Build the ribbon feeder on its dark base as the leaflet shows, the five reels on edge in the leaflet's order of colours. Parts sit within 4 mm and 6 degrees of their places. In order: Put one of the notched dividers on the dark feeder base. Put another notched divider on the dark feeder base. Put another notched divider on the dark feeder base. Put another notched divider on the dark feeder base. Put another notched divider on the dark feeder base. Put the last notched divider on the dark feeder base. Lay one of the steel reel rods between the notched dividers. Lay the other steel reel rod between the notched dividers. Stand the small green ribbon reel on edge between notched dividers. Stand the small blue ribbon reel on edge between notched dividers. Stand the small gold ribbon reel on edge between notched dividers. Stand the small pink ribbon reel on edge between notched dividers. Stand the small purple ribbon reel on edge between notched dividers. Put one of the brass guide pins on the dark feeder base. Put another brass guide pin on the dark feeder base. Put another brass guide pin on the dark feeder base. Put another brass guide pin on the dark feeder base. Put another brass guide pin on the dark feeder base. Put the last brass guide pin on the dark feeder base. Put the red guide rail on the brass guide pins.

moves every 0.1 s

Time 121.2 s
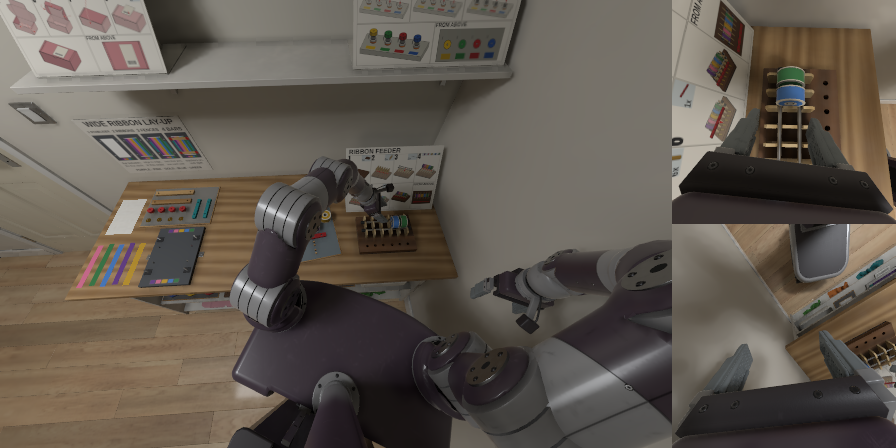C559 R599656285500600500407500536094e565544259 L543698384554584505490512401066e492598340 E521559

L450507509510512528500
L450507509510512529500
L450507509510511529500e504489504
L449507510511511528500
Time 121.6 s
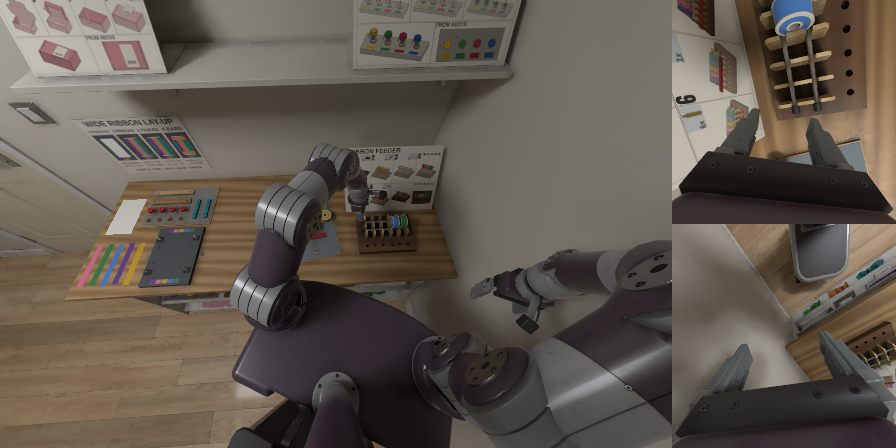C559 R599656285500600500407500536094e565544258 L521701389516598512467517407066e492591342 E521559

L449507510511512528500
L450506510510512528500
L450507511511511529500
L450506512512511529500
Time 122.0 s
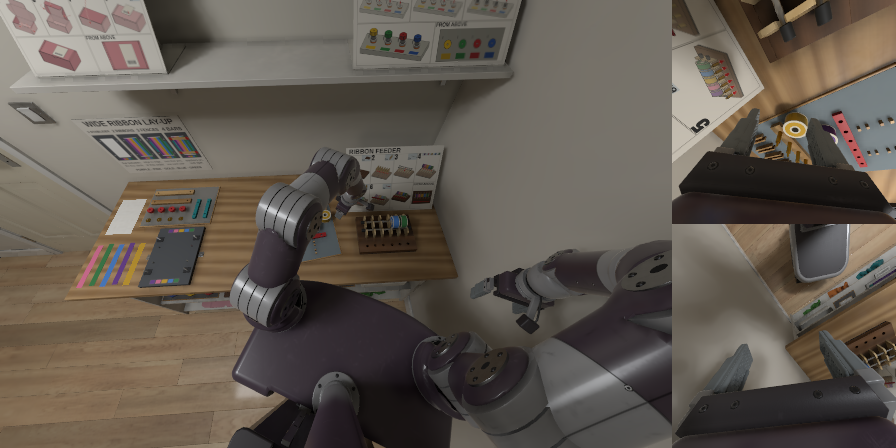C559 R599655285500600500407500536094e565544258 L499705394480594528444512418066e493593341 E521559

L451505512511512528500
L453505511511511527500
L467511508509508520500
L480517504506505513500
